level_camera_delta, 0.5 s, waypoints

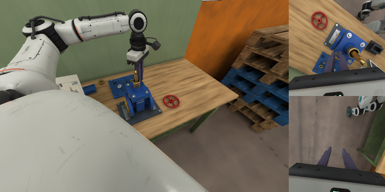R 650 202 -219, 0 100 0, -44 0 90, 45. L -26 340 424, 0 100 -1, -42 -1 -91, 17. Base. Head 40 49. Camera 1330, 0 75 66, 100 0 0

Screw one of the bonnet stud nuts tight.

R500500500 L500500500500546500495
